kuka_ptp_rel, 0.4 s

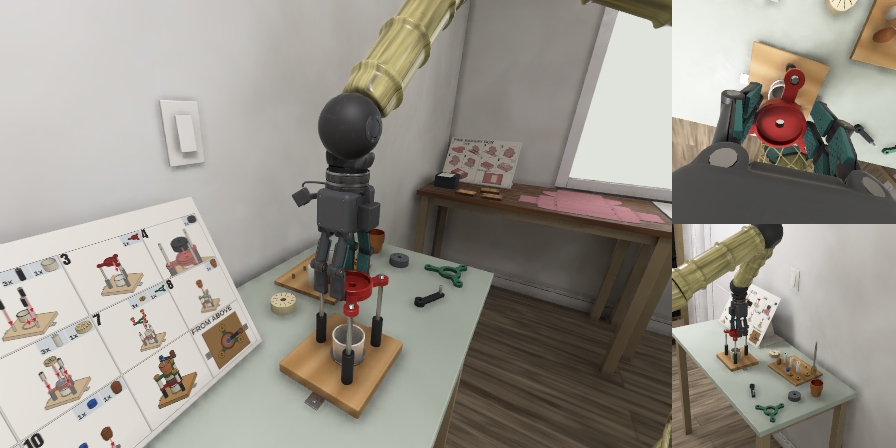R joints 119 28 32 101 -65 -46 82, 755 -191 170, 0 1 -100, -55 -84 -1, 65. Torso joints 751. Base. Camera 769 244 423, 0 -94 -35, -100 -1 3

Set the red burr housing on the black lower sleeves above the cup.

PTP_REL {A1 -0.68, A2 -0.28, A3 -0.27, A4 -0.40, A5 -0.11, A6 0.61, A7 -0.06}
GRIP(59.5)
